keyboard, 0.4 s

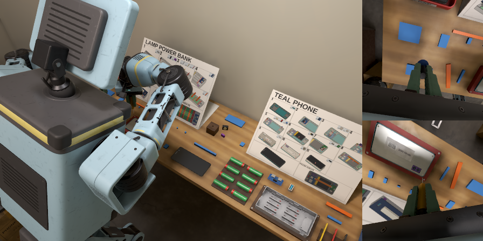R -232 957 960, -1 100 1, -100 0 -8, 13. L -387 987 1085, 0 100 0, 81 0 -59, 10. Base. Camera 1075, -1 75 67, 100 1 0

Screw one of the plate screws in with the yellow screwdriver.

R> d1 f10 e1 x13 L> x9
